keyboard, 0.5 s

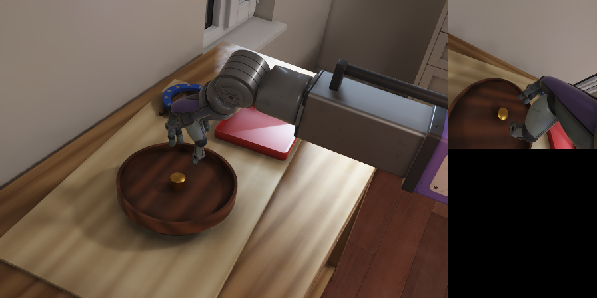R -16 561 700, 0 100 0, -60 0 80, 48, tips 15 16 122, 24 79 123, 6 79 123, -8 31 78, -18 32 70. Base. Camera 1484, 6 62 78, 100 -10 0

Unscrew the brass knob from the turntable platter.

> a4 f18 s2 e29 x2 thumb 0 -3 0 ring 1 0 -1
